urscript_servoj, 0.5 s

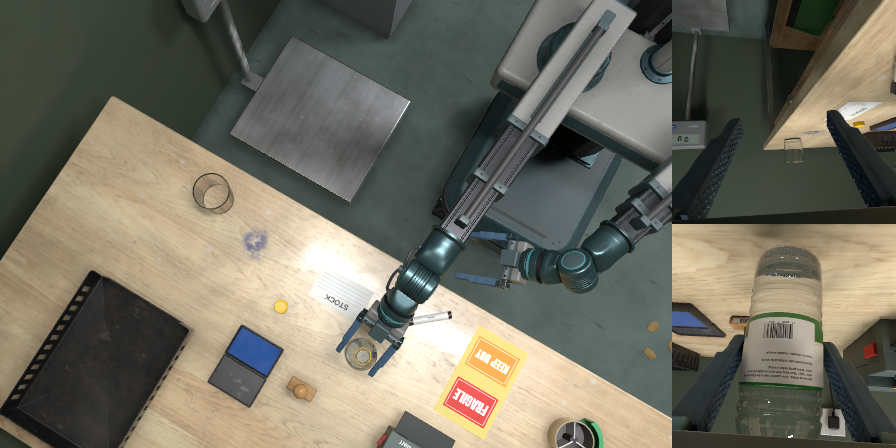R joints 6 100 100 0 -40 0, 829 -252 81, 76 -8 -64, 10 99 1, 71. L joints -20 26 30 44 -64 -65, 528 -161 80, 20 -74 -65, 96 27 0, 80. Torso joints 626. Camera 797 -322 1401, -14 -8 -99, -51 86 0
servoj([0.1060, 0.100, 0.100, 0.0072, -0.6970, -0.0029]) # right
rq_move(29) # right
servoj([-0.3476, 0.026, 0.030, 0.7672, -1.1127, -1.1429]) # left
rq_move(0) # left
set_torso([0.626])

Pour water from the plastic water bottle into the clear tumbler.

servoj([0.1065, 0.100, 0.100, 0.0084, -0.6973, -0.0040]) # right
rq_move(53) # right
